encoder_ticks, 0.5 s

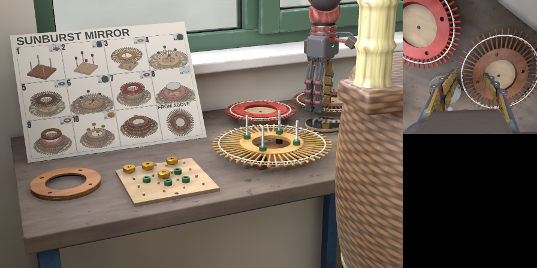R joints 8 43 34 68 0 34 -47, 679 -86 43, 0 0 -100, 63 -78 0, 68. Torso joints 320. Camera -647 569 474, 92 -23 -33, -25 -97 -3
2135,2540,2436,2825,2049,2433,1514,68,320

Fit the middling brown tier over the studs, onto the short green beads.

2136,2528,2435,2832,2050,2439,1513,57,320
